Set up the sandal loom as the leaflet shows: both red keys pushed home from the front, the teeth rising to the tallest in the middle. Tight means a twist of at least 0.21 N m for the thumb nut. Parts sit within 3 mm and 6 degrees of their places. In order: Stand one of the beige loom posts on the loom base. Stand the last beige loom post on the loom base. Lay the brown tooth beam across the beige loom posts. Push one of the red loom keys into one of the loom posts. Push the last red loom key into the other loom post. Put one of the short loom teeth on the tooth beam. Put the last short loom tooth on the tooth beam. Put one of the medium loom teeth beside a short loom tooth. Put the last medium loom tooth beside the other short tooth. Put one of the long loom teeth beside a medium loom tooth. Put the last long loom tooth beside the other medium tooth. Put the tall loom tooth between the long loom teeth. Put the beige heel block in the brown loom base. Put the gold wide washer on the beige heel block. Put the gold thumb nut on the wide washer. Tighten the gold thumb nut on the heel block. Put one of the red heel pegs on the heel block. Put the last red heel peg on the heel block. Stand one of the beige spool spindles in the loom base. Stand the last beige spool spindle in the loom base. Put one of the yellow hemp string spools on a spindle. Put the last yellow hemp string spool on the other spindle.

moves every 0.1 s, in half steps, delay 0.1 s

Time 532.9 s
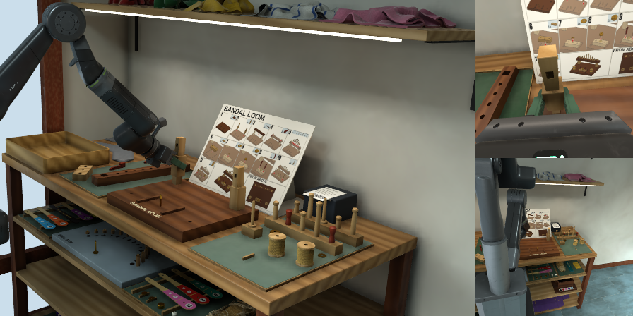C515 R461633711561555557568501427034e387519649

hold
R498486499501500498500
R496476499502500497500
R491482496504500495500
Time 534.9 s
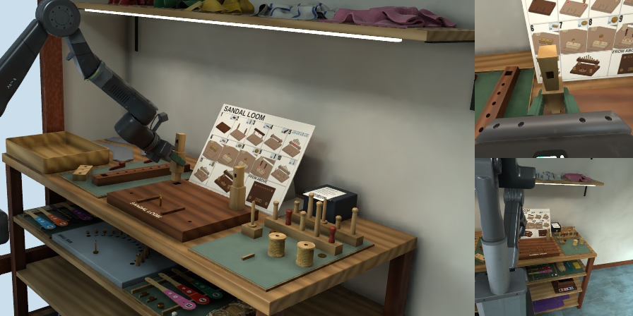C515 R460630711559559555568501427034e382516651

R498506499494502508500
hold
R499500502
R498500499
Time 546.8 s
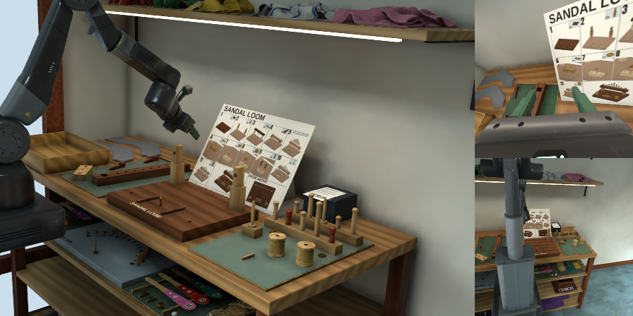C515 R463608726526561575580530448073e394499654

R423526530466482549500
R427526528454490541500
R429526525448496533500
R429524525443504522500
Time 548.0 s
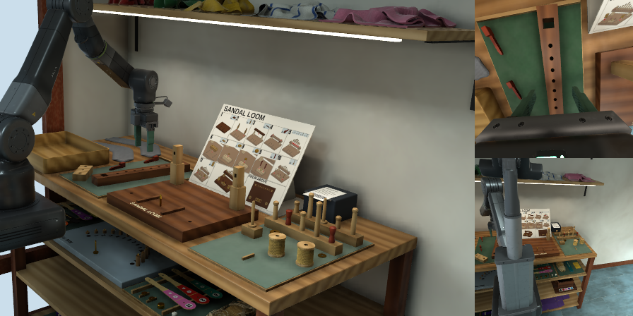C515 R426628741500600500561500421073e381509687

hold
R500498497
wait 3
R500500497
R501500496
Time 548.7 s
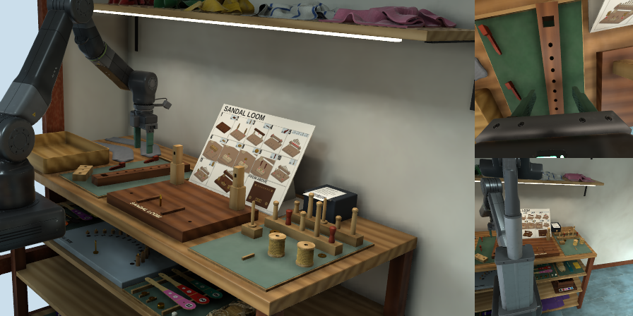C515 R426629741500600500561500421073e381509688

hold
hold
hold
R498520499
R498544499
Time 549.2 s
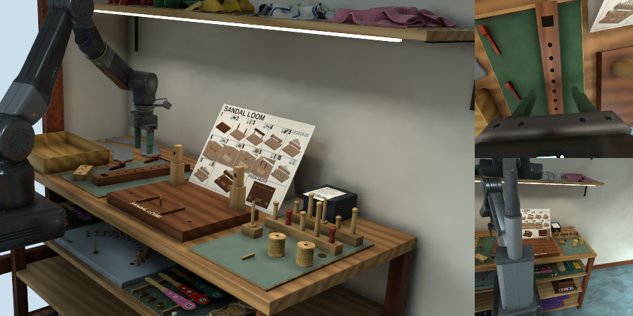C515 R426630741500600500561500421073e381510688

R498562499
R497566498
R497562498
R500554497
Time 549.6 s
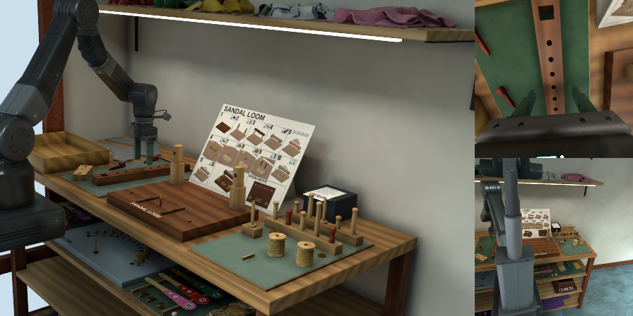C515 R426642741500600500561500421073e384515694

R500540497
R500526497
R498514499
R498506499501500498460
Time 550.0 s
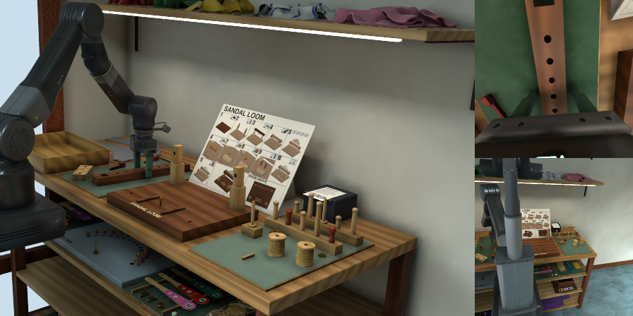C515 R426651740500600500561500421073e386520698

R500502497501500498460
R500502497500500500460
hold
R501498498500500500460
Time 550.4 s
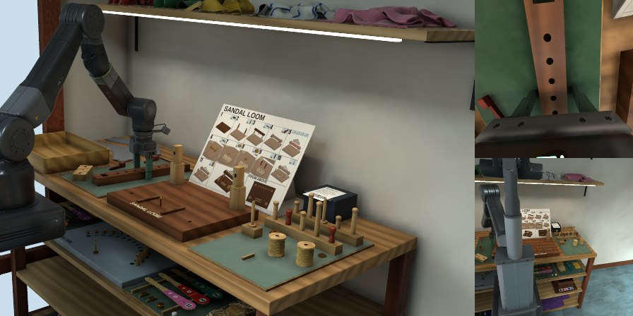C515 R426652740500600500561500421067e386521699

R500498497500500500460
R500498497500500500490
R498498499500500500490
R498498499500500500490
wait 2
R501476498
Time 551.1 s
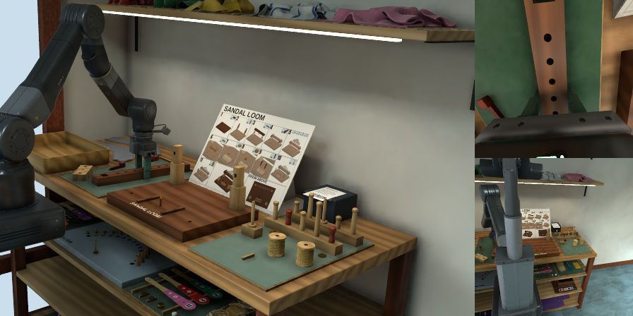C515 R426652740500600500561500421048e386521699

R502450497
R508422489
R514404481
R524398471
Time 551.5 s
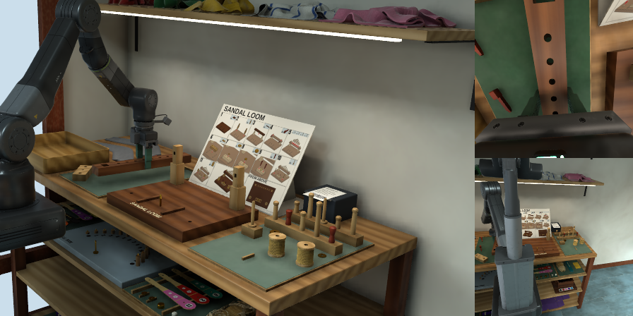C515 R427641739500600500561500421048e384516694

R534402465500504500500
R542410457500518500500
R546418449500532500500
R553430442500544500500
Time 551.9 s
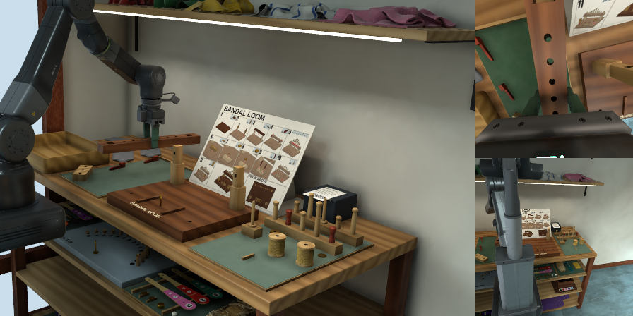C515 R436619730500600500551500414048e383504678

R561442435500554500500
R563456432500558500500
R564466431500560500500
R563476432498560499500
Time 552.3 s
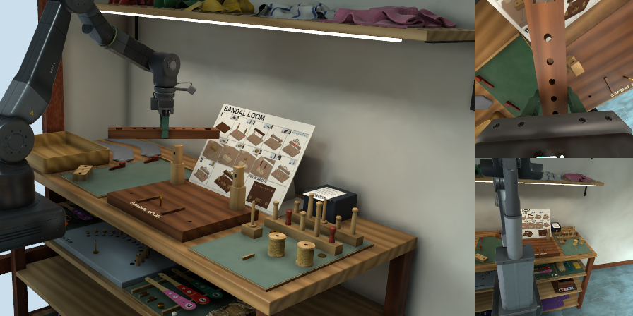C515 R448610718499600501516501401048e385502671

R563484432498560499500
R563490432500560500500
R564494431500560500500
R567500427498558499500
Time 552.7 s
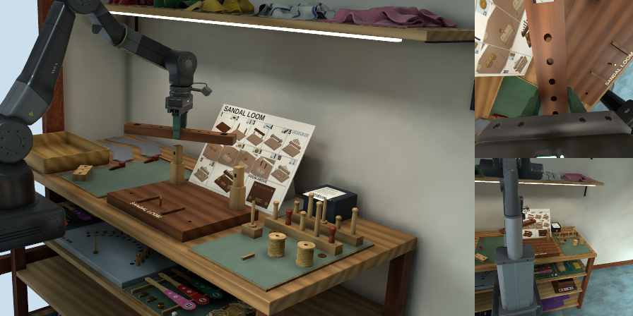C515 R462607704499600501471500404048e391502665

R568504426498556499500
R567506427501552498500
R562508434501544498500
R546510449498530499500
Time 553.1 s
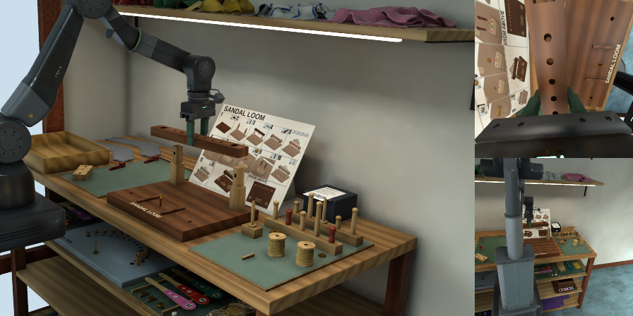C515 R477609688500600501435500424048e400504661

R530512467498518499500
R516512482
R506508489500502500500
R501504496
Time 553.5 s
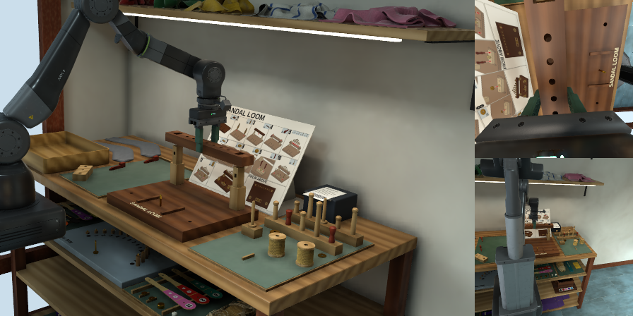C515 R483612682500600500426500432048e406507659

hold
hold
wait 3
R496496502
hold
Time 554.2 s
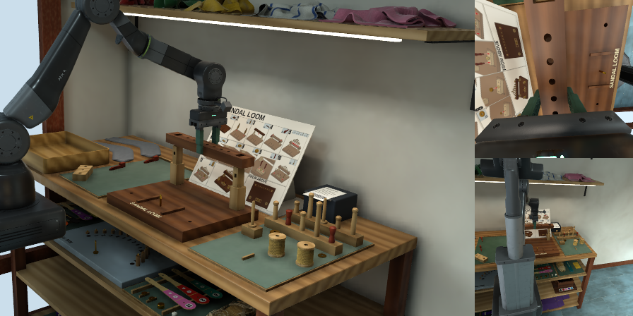C515 R483612682500600500426500432048e406507659

R494496501
hold
hold
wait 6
R500500500
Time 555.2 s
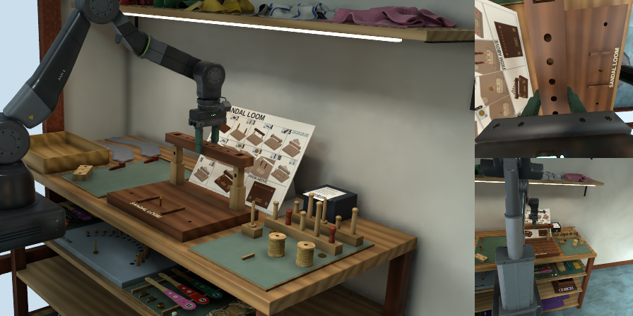C515 R483612682500600500426500432048e406507659

R502502501
R499504502
R497506500
R497506500
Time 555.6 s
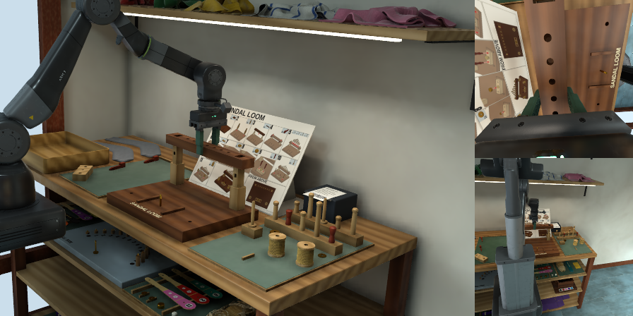C515 R483614682500600500426500432048e407508659

R498508499
R498508499
R498510499
R498510499
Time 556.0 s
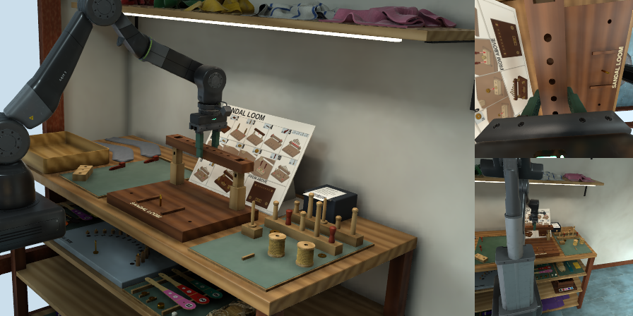C515 R483616682499600501426500432048e408508659

R498510499
R497510498497500498490
R497508500498500499490
R497508500498500499490
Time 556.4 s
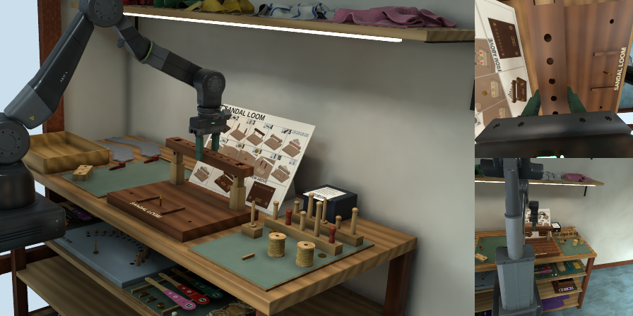C515 R483619682500600500427500432048e409509660

R498508499
R498508499
R498506499
R497506500
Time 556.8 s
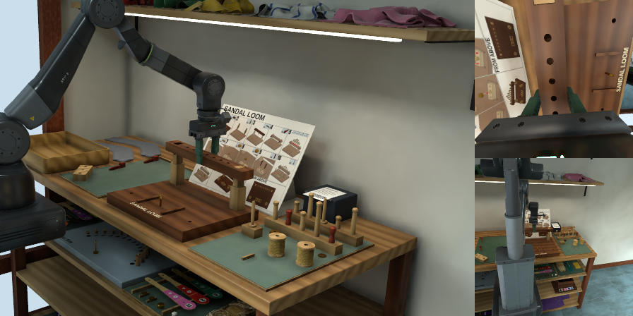C515 R483621682500600500427500432048e409510661

R497508500
R497508500
R498508499
R498508499
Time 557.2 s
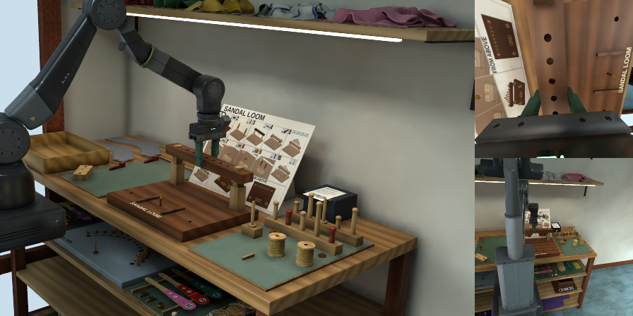C515 R483623682500600500427500432048e410511661

R498508499
R497508500
R497508500
R497508500502500501500
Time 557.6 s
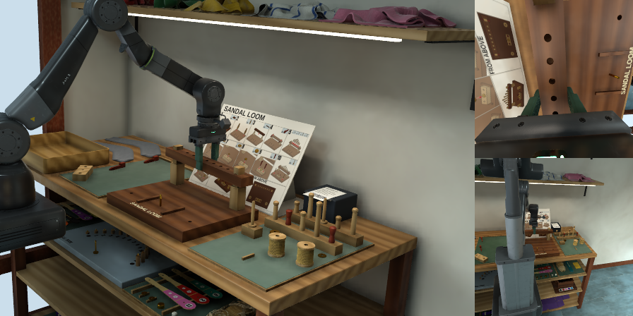C515 R483626682500600500427500432048e411512662

R498508499
R498508499
R498510499
R497510500
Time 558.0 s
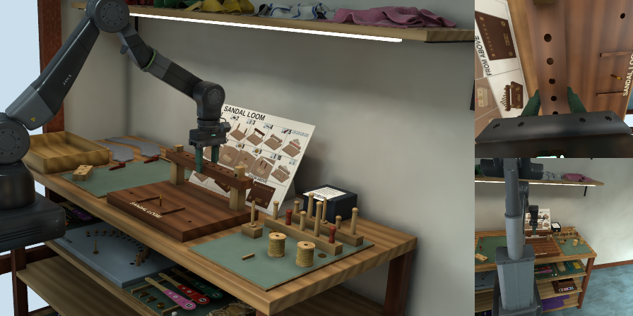C515 R483628682500600500426500432048e412513662

R497510500
hold
R498506499
hold
R498498499500500500500
R498498499502500501500
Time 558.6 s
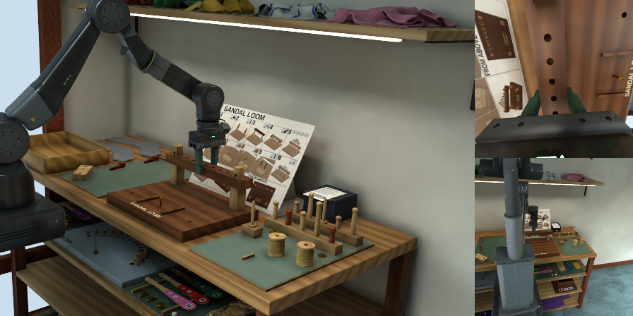C515 R483629682500600499426500432048e413513663

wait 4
R498498499502500501518
hold
hold
hold
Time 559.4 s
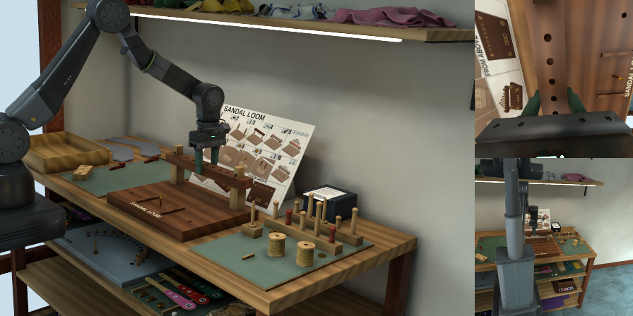C515 R483629682500600499426500432048e413513663

R496500499
hold
R497498500
R498484499
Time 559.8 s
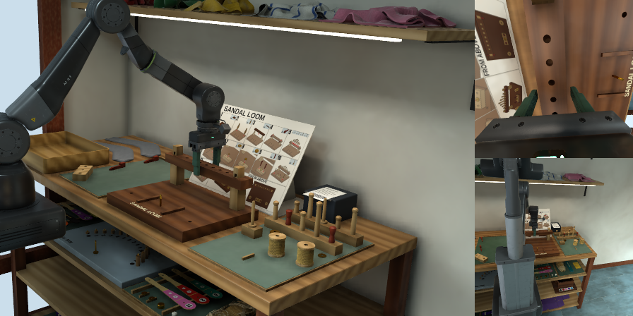C515 R483629682500600500426500432066e413513663

R498464499
R494450505500494500500
R487448510502482501500
R475454524500466503500
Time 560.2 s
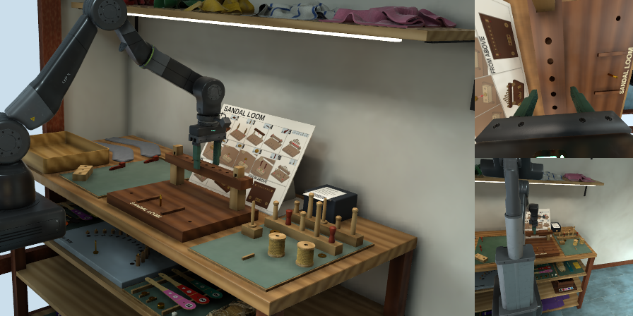C515 R483623682500600500428500431066e410511661

R465458536499450504468
R456464545499440504500
R456468545501438506500
R458474543501438506500
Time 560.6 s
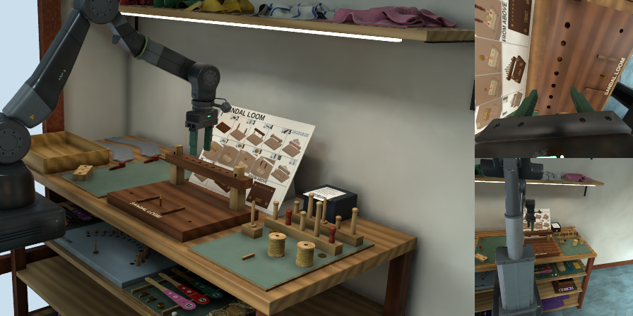C515 R477614690497600500455498411062e404507662

R459480542501438506500
R459484542501438506500
R460488540502438507500
R461490538502438507500
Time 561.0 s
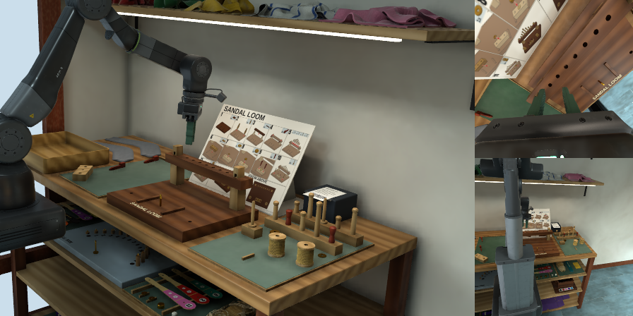C515 R468610699494600498500498400034e399505665

R462494537502438507500
R462496537504436508500
R464498535504436508500
R465502534504438508500
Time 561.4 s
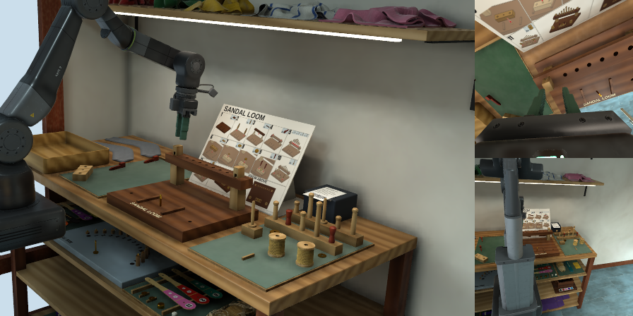C515 R460608707490599496545501411034e395505669

R465504534504438508500
R466506535504438508500
R466506535506438509500
R466508532506438509500
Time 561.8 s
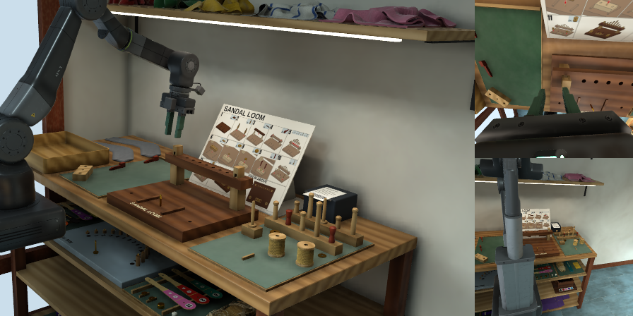C515 R453609715487599493580507441034e393506673

R467508530506438509500
R467510530506438509500
R469512532507440510500
R469514532507440510500
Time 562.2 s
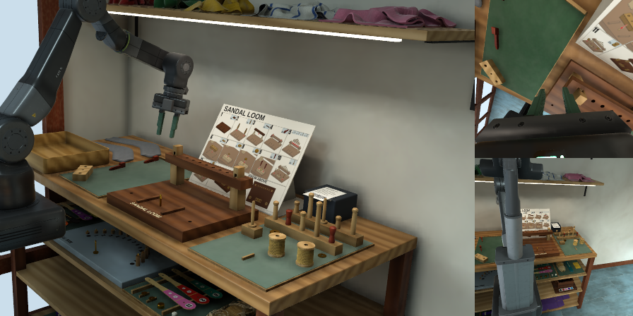C515 R446611722484598490598515484034e392508678

R470514530507438510500
R468516529507438510500
R468516529508438513500
R470516530508438513500
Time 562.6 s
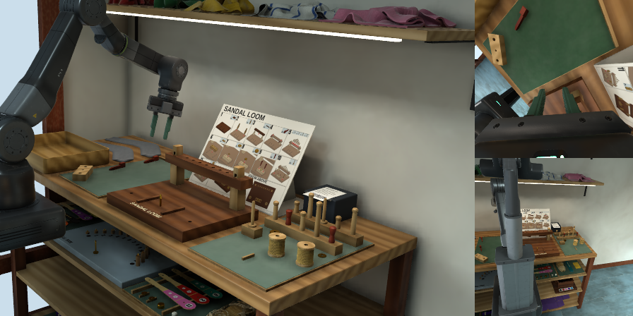C515 R439615729481597487593522529034e391510683

R470518530509440512500
R470518530509440512500
R468516529508440513500
R468518529509440514500
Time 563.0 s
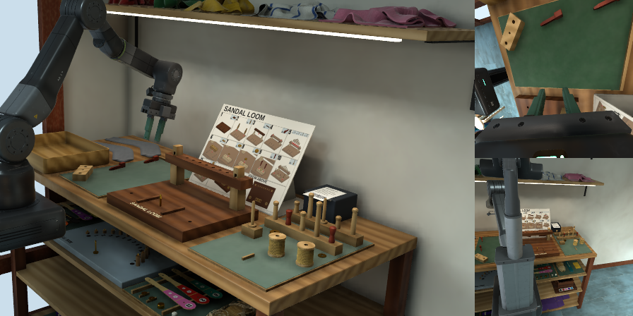C515 R433619735479596483568527568034e390514689

R470518530509440514500
R469518532509440514500
R466520532508440516500
R466520532510440517500
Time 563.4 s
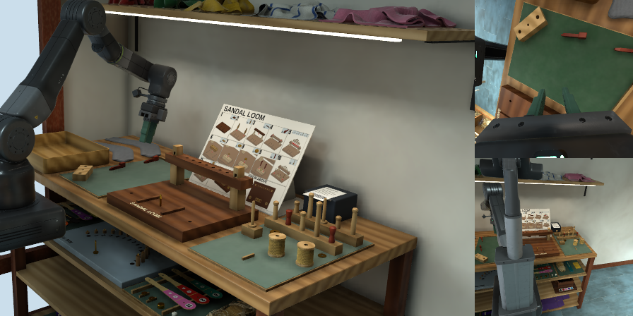C515 R426623742477595478528528592034e388518695

R466520532510440517500
R466520535510440517500
R466522535510440517500
R462522537511440518500
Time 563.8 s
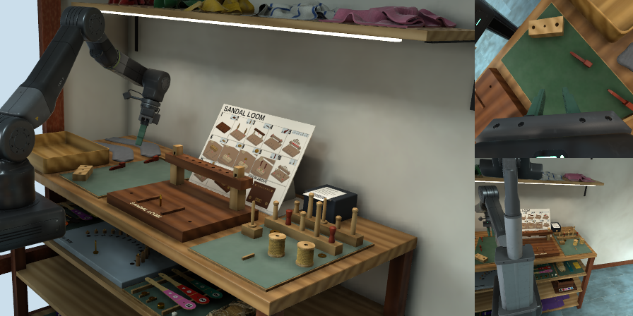C515 R419628750476593474481522596034e385523702

R461522538510440520500
R460524540508442519500
R458526543508444519500
R460524540510450517500
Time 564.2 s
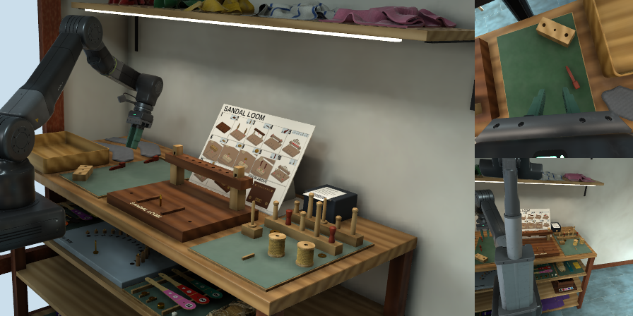C515 R411633759475592469439510579034e382530710

R469520532508462513500
R479514522504478508500
R482510517502490504500
R488506509
